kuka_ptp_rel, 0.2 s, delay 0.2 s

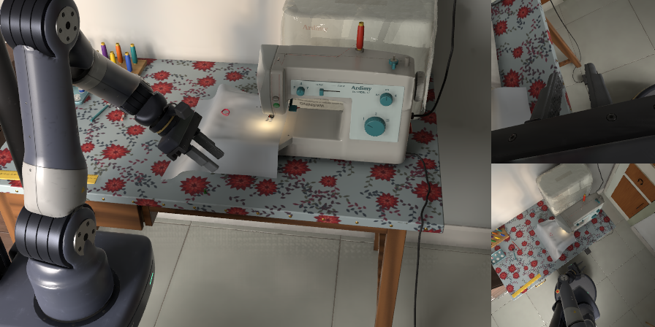R joints -81 21 115 -61 53 -50, 269 314 216, 71 1 -70, -8 -99 -10, 30. Torso joints 482. Camera 571 -722 1077, -17 76 -63, 98 18 -5

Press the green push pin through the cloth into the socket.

PTP_REL {A1 -0.52, A2 3.69, A3 -0.96, A4 -2.55, A5 -5.73, A6 -2.96}
